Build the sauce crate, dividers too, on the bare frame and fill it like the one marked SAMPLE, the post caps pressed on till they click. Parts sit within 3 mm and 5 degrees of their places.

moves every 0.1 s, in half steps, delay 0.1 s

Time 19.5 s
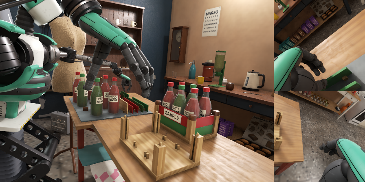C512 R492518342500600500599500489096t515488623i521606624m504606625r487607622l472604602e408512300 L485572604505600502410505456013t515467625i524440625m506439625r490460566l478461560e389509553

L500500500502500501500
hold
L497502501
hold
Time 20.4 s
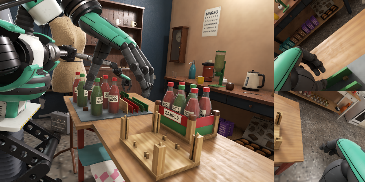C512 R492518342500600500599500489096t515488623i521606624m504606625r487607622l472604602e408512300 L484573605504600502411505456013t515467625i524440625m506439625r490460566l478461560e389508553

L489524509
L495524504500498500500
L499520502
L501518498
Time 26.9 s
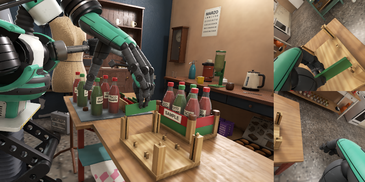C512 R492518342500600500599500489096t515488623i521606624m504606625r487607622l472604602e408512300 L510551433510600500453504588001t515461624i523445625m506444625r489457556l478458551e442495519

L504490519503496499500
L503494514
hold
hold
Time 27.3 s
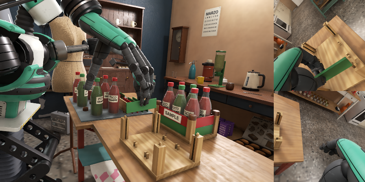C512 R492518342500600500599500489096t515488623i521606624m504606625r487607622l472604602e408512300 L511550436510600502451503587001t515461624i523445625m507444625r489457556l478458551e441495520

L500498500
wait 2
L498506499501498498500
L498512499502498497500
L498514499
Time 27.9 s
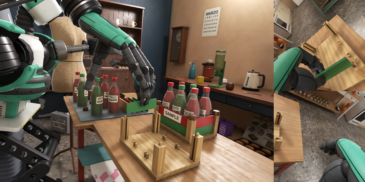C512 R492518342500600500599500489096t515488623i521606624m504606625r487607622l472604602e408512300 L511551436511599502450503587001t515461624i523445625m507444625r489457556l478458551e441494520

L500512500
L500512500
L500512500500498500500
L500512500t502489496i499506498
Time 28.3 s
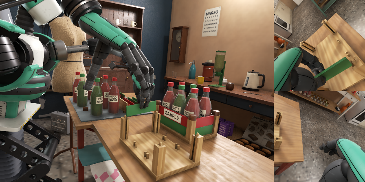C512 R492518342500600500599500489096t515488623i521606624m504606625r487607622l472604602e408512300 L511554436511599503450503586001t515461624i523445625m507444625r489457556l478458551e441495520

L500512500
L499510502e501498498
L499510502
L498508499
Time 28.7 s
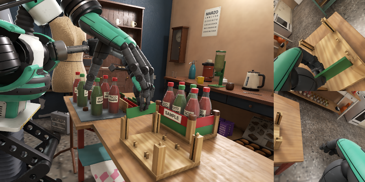C512 R492518342500600500599500489096t515488623i521606624m504606625r487607622l472604602e408512300 L511557436511599503450503586001t515461624i523444625m507444625r489457556l478458551e442495520

L498506499499500502500
L500506500498500503500
L502506501497500505500
L502508501497500505500
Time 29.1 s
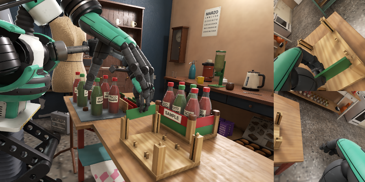C512 R492518342500600500599500489096t515488623i521606624m504606625r487607622l472604602e408512300 L511558436509600501449503586001t515461624i523444625m507444625r489457556l478458551e442497520

L502510501497500505500
L503512502495500507500
L502514504497500508500
hold
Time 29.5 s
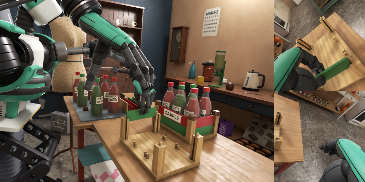C512 R492518342500600500599500489096t515488623i521606624m504606625r487607622l472604602e408512300 L511561437504600499449503586001t515461624i523444625m507444625r489457556l478458551e443500520

hold
L500500500
hold
L500502500
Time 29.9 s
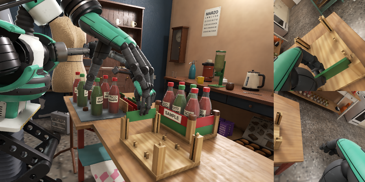C512 R492518342500600500599500489096t515488623i521606624m504606625r487607622l472604602e408512300 L511561436504600499449503586001t515461624i523445625m507444625r489457556l478458551e443500519

L502518501501500503500
L502538501
L502550501501502506500
L502554501503502507500e509522487
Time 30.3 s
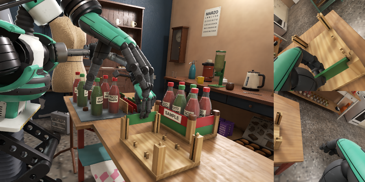C512 R492518342500600500599500489096t515488623i521606624m504606625r487607622l472604602e408512300 L512567437502600499450501586001t515461624i523444625m507444625r489457556l478458551e444504518

L502552501503500507500e510520485
L502548501502500504500e509522487
L501536503e505518493
L501522503t501492497i500504498m499504498
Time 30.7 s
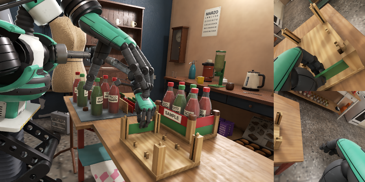C512 R492518342500600500599500489096t515488623i521606624m504606625r487607622l472604602e408512300 L512577437498600501450498587001t515461624i523444625m507444625r489457556l478458551e446508516

Lt500497499i500502499m500502499
R499500502 Lt500501500i500499500m500499500
Lt500501500i499499500m500499500
Lt500502500i499498500m500498500
Lt500503500i500498500m500498500
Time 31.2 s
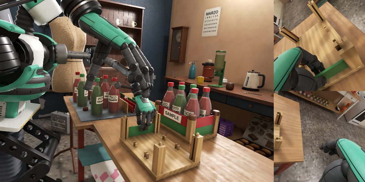C512 R492518342500600500599500490096t515488623i521606624m504606625r487607622l472604602e408512300 L512578437498600501450498587005t515462624i523442625m506442625r489457556l478458551e446509516

L500500500t500504500i500496500m500496500
hold
Lt500503500i500499500m500498500r500502502l500501501
Lr500502506l501502505
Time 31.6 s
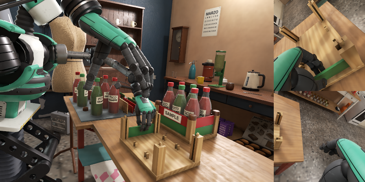C512 R492518342500600500599500490096t515488623i521606624m504606625r487607622l472604602e408512300 L512578437498600501450498587013t515466624i523439625m506438625r489458556l478458551e446509516

Lr500500505l501501503
Lr501500503l501501505
Li500499500r500500502l501501504
Lr500500502
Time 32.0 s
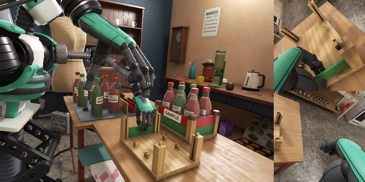C512 R492518342500600500599500489096t515488623i521606624m504606625r487607622l472604602e408512300 L512578437498600501450498587013t515467624i523439625m506438625r490459562l479460557e446509516

Lr500500502l500501502
L500496500r500500502
L499476502r500500502l500500501
L499454504500498500500r500500502
L498438521500494500500
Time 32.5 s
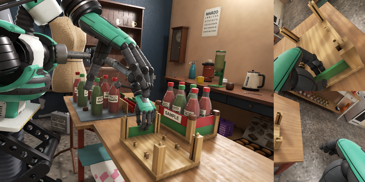C512 R492518342500600500599500490096t515488623i521606624m504606625r487607622l472604602e408512300 L512575437498600501450498587014t515467624i523438625m506438625r490459565l478461559e445507516

L497440544500488500500m500501500r500501501e477466533
L496458577500480500500i500501500e463470550
L494482600500476500500e452478559
L493496614500472500500e445488562
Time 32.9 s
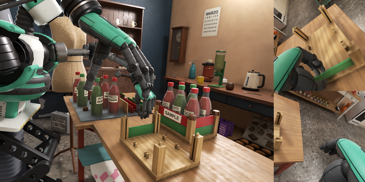C512 R492518342500600501599500490096t515488623i521606624m504606625r487607622l472604602e408512300 L511565448499600501441499581013t515467624i523439625m506439625r490460566l478461559e438501526

L493498614500470500500e439490560
L493498614501470498500e438490555
L494498615501472498500e441494547
L494498615500472500500e442500543
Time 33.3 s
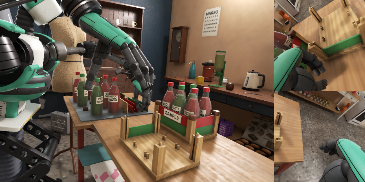C512 R492518342500600500599500490096t515488623i521606624m504606625r487607622l472604602e408512300 L510565472500600500426500567013t515467624i523439625m506439625r490460566l478461559e425499538

L494498612500472500500e442502538
L491500613503470499500e443502534
L488498613503470499500e440502531
L486496612501470498500e443502527
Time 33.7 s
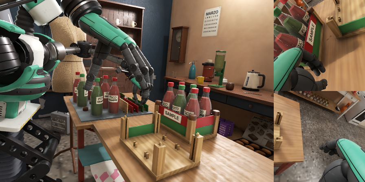C512 R492518342500600500599500489096t515488623i521606624m504606625r487607622l472604602e408512300 L509565495501600500413500550013t515467624i523439625m506439625r490460566l478461559e413500546

L482498611501472498500e445506523
L479498612501470498500e445506520
L477498612500470500500
L473498610500470500500
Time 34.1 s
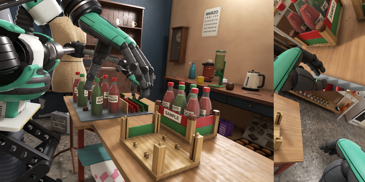C512 R492518342500600500599500490096t515488623i521606624m504606625r487607622l472604602e408511300 L505564518502600500405502531013t515467624i523439625m506439625r490460566l478461559e401501550

L472500609501470498500
L467498608501470498500
L464498609501472498500
L461498607501472498500
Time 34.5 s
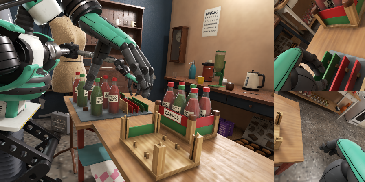C512 R492518342500600500599500490096t515488623i521606624m504606625r487607622l472604602e408511300 L498564544503600500400503507013t515467624i523439625m506439625r490460566l478461559e390504553

L459498605502470501500
L458498604502470501500
L456498603501472498500
L453500604501472498500
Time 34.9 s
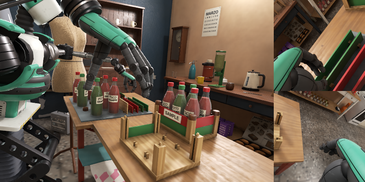C512 R492518342500600500599500489096t515488623i521606624m504606625r487607622l472604602e408511300 L491564563503600501401503489013t515467624i523439625m506439625r490460566l478461559e381507553

L455498605501470498500
L456498603501470498500
L456498603501470498500
L456502600500472500500
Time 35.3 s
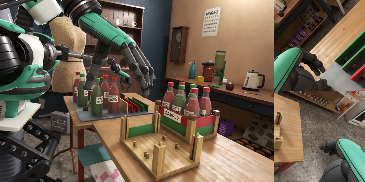C512 R492518342500600500599500490096t515488623i521606624m504606625r487607622l472604602e408511300 L482564584504600502405504468013t515467624i523439625m506439625r490460566l478461559e376508553

L460510591500474500500
L472526563501482498500
L487536533503492499500
L498526511
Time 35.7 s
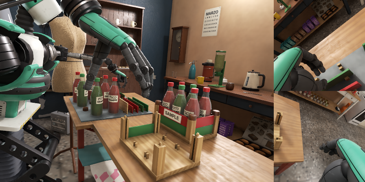C512 R492518342500600500599500490096t515488623i521606624m504606625r487607622l472604602e408511300 L475567600505600502411505454013t515467624i523439625m506439625r490460566l478461559e376509553

hold
hold
L498500499500498500500
hold
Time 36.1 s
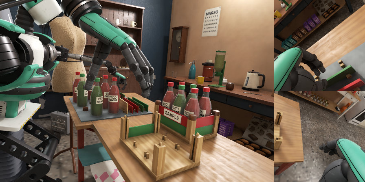C512 R492518342500600500599500489096t515488623i521606624m504606625r487607622l472604602e408511300 L475569601504600503411505454013t515467624i523439625m506439625r490460566l478461559e376509553

L500500500500500500500
hold
hold
L498514503
L498530506500502500500
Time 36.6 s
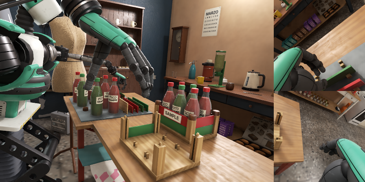C512 R492518342500600500599500490096t515488623i521606624m504606625r487607622l472604602e408511300 L475570601504600503412505454013t515467624i523439625m506439625r490460566l478461559e377509553

L500538507
L501534506
L499528502
L499522502
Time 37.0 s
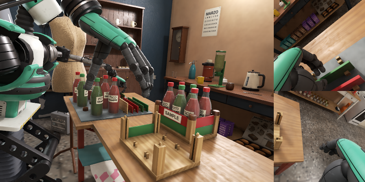C512 R492518342500600500599500490096t515488623i521606624m504606625r487607622l472604602e408511300 L475578602504600503411505454013t515467624i523439625m506439625r490460566l478461559e379510553

L500518500
L500516500
L501510498
hold
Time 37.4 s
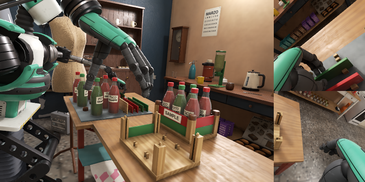C512 R492518342500600500599500490096t515488623i521606624m504606625r487607622l472604602e408511300 L475581602504600503411505454013t515467624i523439625m506439625r490460566l478461559e380510553

hold
Lt500498500i500502500m500503500
Lt500495500i500504500m500505500
Li500504500m500505500
Lt500495500i500505500m500506500
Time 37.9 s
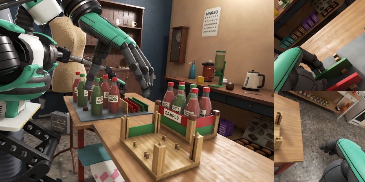C512 R492518342500600500599500489096t515488623i521606624m504606625r487607622l472604602e408511300 L475581602504600503411505454007t515465624i523442625m506443626r490460566l478461559e380510553

Lt500496500i500505500m500506500
Lt500501500i500505500m500501499
Lt500497499i500501500m500502499
Lt500492497i500501499m499504498r500500499l501500499
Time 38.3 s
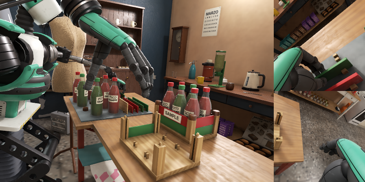C512 R492518342500600500599500490096t515488623i521606624m504606625r487607622l472604602e408511300 L475581602504600503411505454004t515465625i524446626m507446626r490460566l478461559e380510553

Lt501487496i499503498m499506498r500500497l501500497
Lt501486496i499505498m499507497
Lr500500497l501500497
L500496500r500500497l501500498
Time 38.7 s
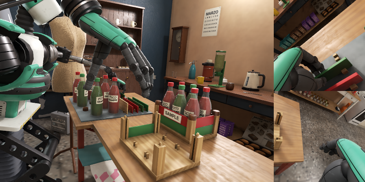C512 R492518342500600500599500489096t515488623i521606624m504606625r487607622l472604602e408511300 L475581602504600503411505454001t515462624i524445625m506446626r490460563l479461557e380510553

L500474500l501500498
L500448500r500500497l500500498
L500424500
L500414500r500499497l500500498
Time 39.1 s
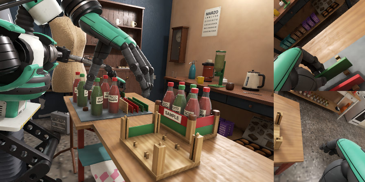C512 R492518342500600500599500489096t515488623i521606624m504606625r487607622l472604602e408511300 L475572602504600503411505454001t515462625i524445626m506446626r490460560l479461554e377509553

L500422500
L500442500
L499468502t501488496i499506498r500499498l500499499
hold
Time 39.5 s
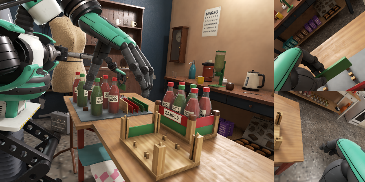C512 R492518342500600500599500490096t515488623i521606624m504606625r487607622l472604602e408511300 L475560602504600503411505454001t515462625i524445626m506446626r490459558l479461553e376508553

L500498500
Lr499498499l500499499
hold
hold
R498494499e488482499 L500494500
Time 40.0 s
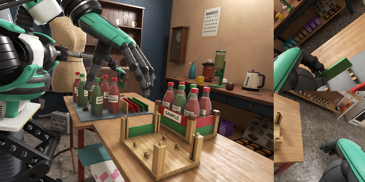C512 R492518342500600500599500490096t515488623i521606624m504606625r487607622l472604602e408511300 L475560602504600503411505454001t515462625i524446626m506446626r490457556l478459551e376508553

R497478498e472444498 L500478500e498486499
R497460498499502497500e465414498 L498458499e497474498
R497446498e467400499 L497446498e497468498
R498450499e473404501 L497454498500500500500e499470497
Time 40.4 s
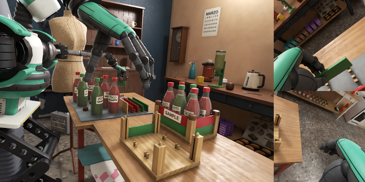C512 R492510342501600500599499489096t515488623i521606624m504606625r487607622l472604602e403497299 L475552602505600503411505454001t515462625i524446626m506446626r490457556l478459551e375504553

R500458500e476408503 L500460500e502472497
R503464499e476410503 L502468501e503476495
R504476501e475408505 L503478499e505478496
R503490499499500502500e480432508 Le505494496
